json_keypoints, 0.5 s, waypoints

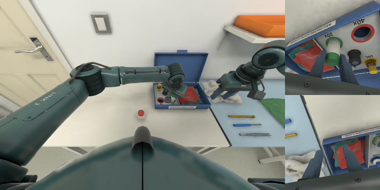R 394 -349 162, 14 1 -99, 0 100 1, 44. L 475 -177 82, 30 -26 -92, 65 76 -1, 29. Base. Head 0 48. Camera 108 0 490, 67 0 -74, 0 -100 0
{"right": {"points": [377.3, -350.2, 280.5, 394.3, -380.8, 161.2, 394.2, -316.5, 162.1]}, "left": {"points": [439.3, -145.5, 192.3, 490.8, -158.6, 81.9, 458.6, -196.0, 82.3]}, "base": [0.0, 0.0, 0.000], "head": [0.000, 0.838]}

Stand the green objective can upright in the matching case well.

{"right": {"points": [377.3, -350.2, 280.5, 394.2, -380.7, 161.3, 394.1, -316.4, 162.1]}, "left": {"points": [439.3, -145.6, 184.7, 489.9, -159.6, 74.3, 459.6, -195.1, 74.7]}, "base": [0.0, 0.1, 0.000], "head": [-0.002, 0.836]}
